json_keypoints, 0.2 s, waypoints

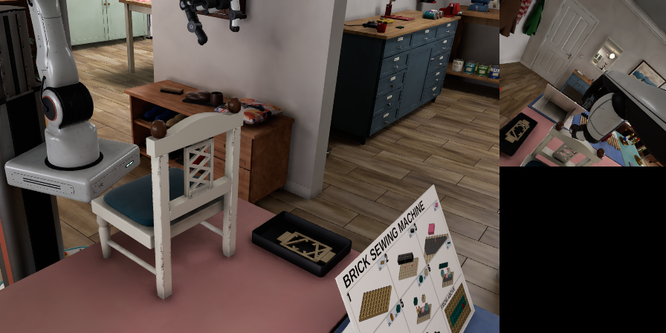R 585 -157 1287, 40 -12 -91, 87 -26 41, 44, tips 21 21 176, 22 112 178, 9 62 105, -14 57 94, -30 56 84. Base. Camera 955 -1099 1460, -26 86 -44, 95 31 5
{"arm": {"points": [537.5, -142.6, 1395.8, 557.0, -148.5, 1273.2, 613.2, -165.5, 1299.9], "thumb": [21.3, 21.0, 176.2], "index": [21.6, 111.9, 178.0], "middle": [9.1, 61.6, 105.1], "ring": [-13.8, 57.4, 94.0], "little": [-30.2, 55.6, 84.1]}, "base": [0.0, 0.0, 0.000]}

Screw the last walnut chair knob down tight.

{"arm": {"points": [538.7, -143.9, 1395.6, 557.4, -149.7, 1272.8, 614.4, -166.5, 1299.6], "thumb": [20.5, 20.6, 176.9], "index": [21.8, 111.6, 177.9], "middle": [9.1, 61.5, 104.7], "ring": [-13.8, 57.5, 94.0], "little": [-30.8, 56.3, 82.6]}, "base": [-0.5, -0.1, 0.000]}
